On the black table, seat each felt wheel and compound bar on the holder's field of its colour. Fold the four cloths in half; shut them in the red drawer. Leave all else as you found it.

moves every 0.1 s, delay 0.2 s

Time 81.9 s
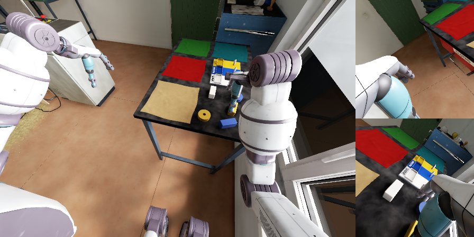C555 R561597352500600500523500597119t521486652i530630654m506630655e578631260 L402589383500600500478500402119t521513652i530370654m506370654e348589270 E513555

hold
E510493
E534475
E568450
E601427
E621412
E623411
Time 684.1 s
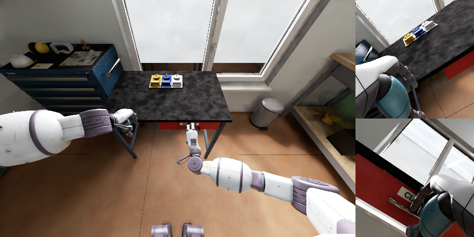C552 R519672363500557582500418557033t521529653i530583654m506581654e620623263 L437630342500600505500505400059t521482653i530402654m506402654e336556258 E500552

R500500501t501502500i499501500 L498500497
Rm500506502 L498500497
Ri500500501 L497500498
Ri500498500 L497500498
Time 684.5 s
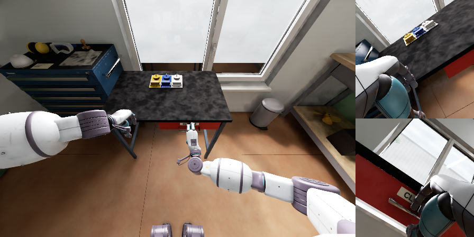C552 R519671362500557582500418557034t521531653i529586654m506585653e620623262 L436630341500600505500505400059t521482653i530402654m506402654e335555256 E500552

R500499501 L497500497
R500498498m500504502 L497500497
R500495494 L497500497
R501493489m499502501 L497500497
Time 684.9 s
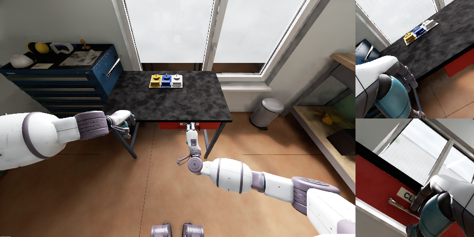C552 R519671362500557582500418557033t522532653i529585654m506586654e620623262 L434630340500600505500505400059t521482653i530402654m506402654e334554255 E500552

R501489483m500497499 L497500497
R502486479t500497500i501503500m500499498 L497500497
R505486478t500493500i501506500m500502499e513494492 L497500497
R509487479499500500500t500490500i500509500m500507499e515491492 L497500497
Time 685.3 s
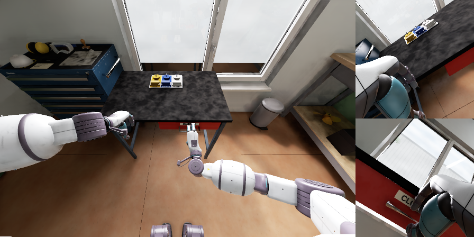C552 R519668358500558582500418558034t522532653i529584654m505589656e623622260 L433630338500600505500505400059t521482653i530402654m506402654e333553252 E500552

R513490481498500500500t500489500i500511500m500510500e517489490 L497500498
R517491482498500500500t500492500e519487488 L497500498
R519492482498500500500t500495500e520486488 L497500497
R519492482498500500500e520486488 L497500497
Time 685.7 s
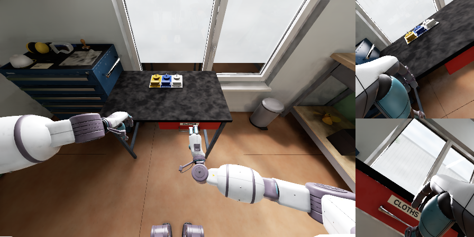C552 R523663349500559581500419559050t521523653i530593654m506594654e629619256 L432630337500600505500505400059t521482653i530402654m506402654e333553251 E500552

R519492483498500500500e519485488 L497500497
R518492483498500500500e519485488 L497500497
R518491483498500500500e518484489 L497499497
R519493482497500500500 L497500497
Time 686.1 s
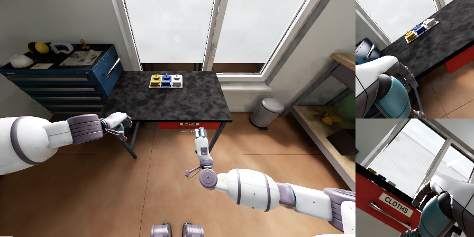C552 R531660342500561579500421561059t521518653i530598654m506598654e637613251 L431630336500600505500505400059t521482653i530402654m506402654e332552249 E500552

R520492483 L497500497
R519492483498501500500 L498500497
R518491483498501500500 L498500497
R518492483497500500500 L497500497
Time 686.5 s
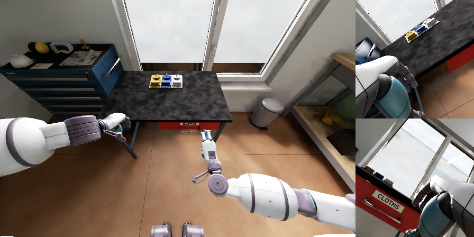C552 R538656334499564577500423564059t521518653i530598654m506598654e645605246 L429630335500600505500505400059t521482653i530402654m506402654e332551247 E500552

R516493486 L497500498
R513495489499500500500 L498500498
R508497492 L499500499
R505498495499500500500e504493500
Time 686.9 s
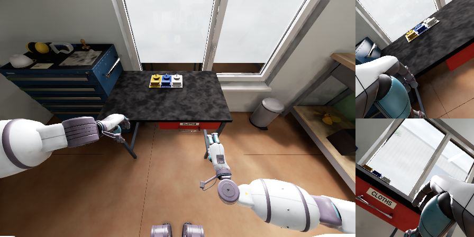C552 R546653328500566575500425566059t521518653i530598654m506598654e651598241 L428630334500600505500505400059t521482653i530402654m506402654e331550246 E500552

R502499498
hold
hold
hold
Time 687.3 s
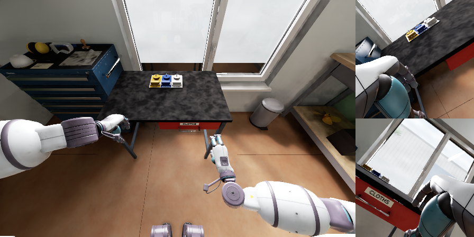C552 R548652325499567574500426567059t521518653i530598654m506598654e654595240 L428630333500600505500505400059t521482653i530402654m506402654e331550245 E500552

hold
L499500500
hold
hold
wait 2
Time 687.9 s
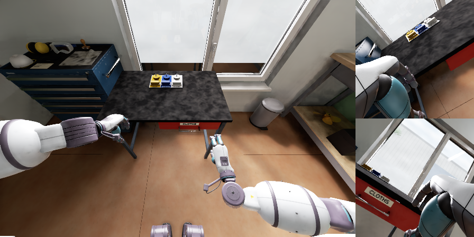C552 R548652325500567574500426567059t521518653i530598654m506598654e654595240 L428630333500600505500505400059t521482653i530402654m506402654e331550245 E500552

hold
hold
hold
hold
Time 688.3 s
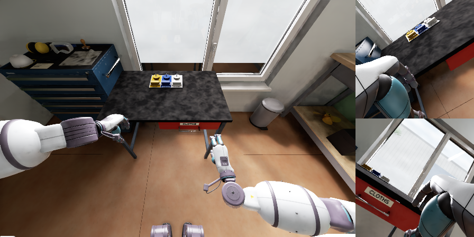C552 R548652325500567574500426567059t521518653i530598654m506598654e654595240 L428630333500600505500505400059t521482653i530402654m506402654e331550245 E500552

hold
hold
hold
hold
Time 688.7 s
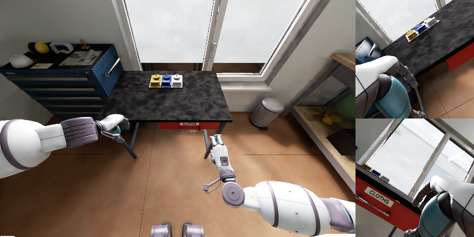C552 R548652325500567574500426567059t521518653i530598654m506598654e654595240 L428630333500600505500505400059t521482653i530402654m506402654e331550245 E500552

done
